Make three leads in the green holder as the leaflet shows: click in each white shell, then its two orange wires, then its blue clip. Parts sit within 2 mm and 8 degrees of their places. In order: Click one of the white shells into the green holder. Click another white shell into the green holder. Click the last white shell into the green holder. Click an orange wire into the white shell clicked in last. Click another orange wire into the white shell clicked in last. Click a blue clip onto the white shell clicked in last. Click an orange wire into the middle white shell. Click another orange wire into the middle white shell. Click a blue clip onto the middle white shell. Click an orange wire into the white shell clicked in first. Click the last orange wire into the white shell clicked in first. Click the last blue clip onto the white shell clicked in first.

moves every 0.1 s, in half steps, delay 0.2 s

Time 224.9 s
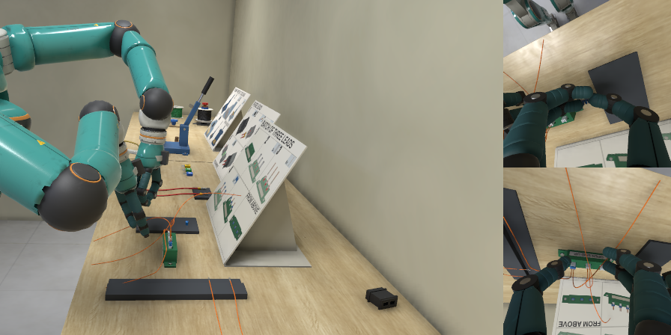C513 R448592496532593515458500591046t500468646i512530647m488531647e442553415 L445590528494600496526506596001t500511629i512499628m488487631e415498588

R506510505497516503500e510486513
R506518502497506503500e501498506
R506526499499498502500e497504495
R505536497500492503500
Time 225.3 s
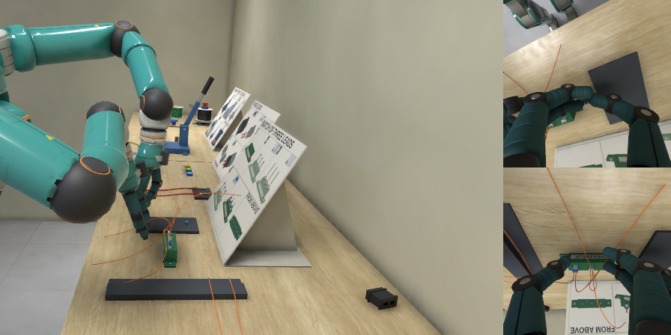C513 R449593498531595509473500596046t500468646i512531647m488531647e444552420 L445590528494600496526506596001t500511629i512499628m488487631e416498588

R507536498500488503500
R507534498499488502500
R506530499499490502500
R504522498500492503500
